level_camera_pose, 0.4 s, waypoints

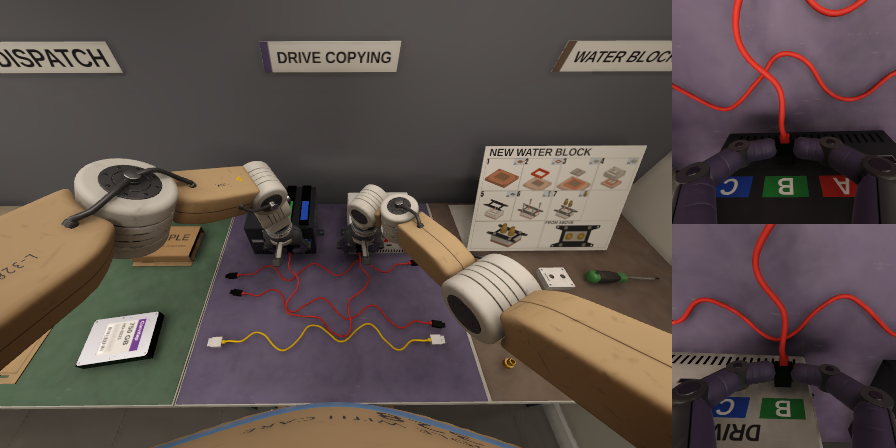R 64 618 415, -1 98 19, -100 -1 -2, 12, tips 0 -15 130, 0 14 130. L -127 620 413, 3 98 20, -100 3 0, 12, tips 0 15 130, 0 -14 131. Base. Head 0 50. Camera 658, 0 77 64, 100 0 0
R516655354499598519400499498012t500500500i500500500 L468655353503598520400503500012t500500500i500500500 B500500500 E500500

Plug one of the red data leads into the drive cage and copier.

R516652354498598519400498501028t500491500i500509500 L468652353502598520400502498027t500507500i500492500
